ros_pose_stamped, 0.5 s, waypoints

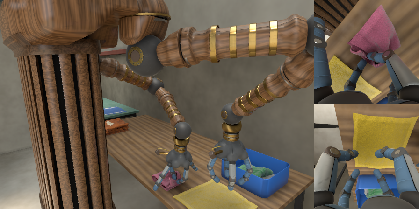R 393 -353 149, 0 0 -100, 77 64 0, 70, tips 0 -45 179, 45 0 179, 0 45 179, -45 0 179. L 360 -80 37, 1 17 -98, 7 98 17, 10, tips 0 16 177, 134 0 167, 0 -14 176, -137 0 165. Base. Camera -314 -770 649, 62 76 -22, 77 -64 -4
right_pose: {position: {x: 0.3935, y: -0.3532, z: 0.1487}, orientation: {x: -0.425, y: -0.905, z: -0.002, w: 0.001}}
right_gripper: {position: 0.0703}
right_thumb: {thumb_x: 0.0000, thumb_y: -0.0450, thumb_z: 0.1788}
right_index: {index_x: 0.0448, index_y: 0.0000, index_z: 0.1786}
right_middle: {middle_x: -0.0002, middle_y: 0.0448, middle_z: 0.1788}
right_ring: {ring_x: -0.0448, ring_y: 0.0000, ring_z: 0.1786}
left_pose: {position: {x: 0.3600, y: -0.0800, z: 0.0374}, orientation: {x: 0.035, y: 0.996, z: 0.087, w: 0.004}}
left_gripper: {position: 0.0103}
left_thumb: {thumb_x: 0.0000, thumb_y: 0.0163, thumb_z: 0.1774}
left_index: {index_x: 0.1337, index_y: -0.0001, index_z: 0.1674}
left_middle: {middle_x: -0.0001, middle_y: -0.0136, middle_z: 0.1760}
left_ring: {ring_x: -0.1373, ring_y: -0.0001, ring_z: 0.1651}
base: {forward: 0.0000, left: 0.0000, turn_left: 0.000}

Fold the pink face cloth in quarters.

right_pose: {position: {x: 0.3935, y: -0.3533, z: 0.1486}, orientation: {x: -0.425, y: -0.905, z: -0.002, w: 0.001}}
right_thumb: {thumb_x: 0.0000, thumb_y: -0.0453, thumb_z: 0.1789}
right_index: {index_x: 0.0452, index_y: 0.0000, index_z: 0.1787}
right_middle: {middle_x: -0.0002, middle_y: 0.0448, middle_z: 0.1789}
right_ring: {ring_x: -0.0452, ring_y: 0.0000, ring_z: 0.1787}
left_pose: {position: {x: 0.3587, y: -0.0930, z: 0.0373}, orientation: {x: 0.035, y: 0.998, z: 0.046, w: 0.000}}
left_gripper: {position: 0.0301}
left_thumb: {thumb_x: 0.0000, thumb_y: 0.0253, thumb_z: 0.1787}
left_index: {index_x: 0.1461, index_y: -0.0001, index_z: 0.1579}
left_middle: {middle_x: -0.0001, middle_y: -0.0261, middle_z: 0.1788}
left_ring: {ring_x: -0.1467, ring_y: -0.0001, ring_z: 0.1571}
